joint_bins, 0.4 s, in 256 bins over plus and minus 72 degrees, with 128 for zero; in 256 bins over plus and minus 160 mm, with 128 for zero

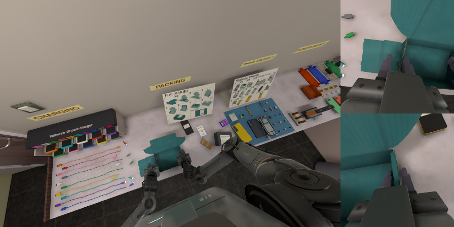R joints 21 20 -125 76 57 -62 74, 225 -118 877, 62 -8 -78, -4 -100 6, 24. L joints -21 29 -59 103 40 -44 24, 213 117 946, 47 -5 -88, -7 -100 2, 30. Torso joints 741. Base. Head -20 69. Camera 213 -20 1848, 34 -13 -93, -34 -94 0

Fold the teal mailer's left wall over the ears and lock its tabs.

128 128 128 128 128 128 128 66 122 138 162 131 55 115 172 83 128 128 128 128 128 128
